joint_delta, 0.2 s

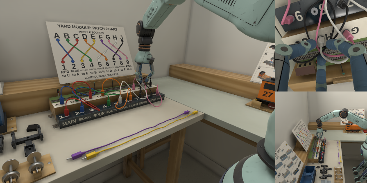R joints 15 50 60 2 62 -62, 613 -164 108, 0 0 -100, 69 72 0, 21, tips 0 -19 146, 16 9 147, -16 9 147. Torso joints 271. Base. Camera -39 349 326, 76 -56 -33, -58 -81 4

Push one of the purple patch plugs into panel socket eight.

R500500500500500500501t500499500i500500500m499500500 B500500500
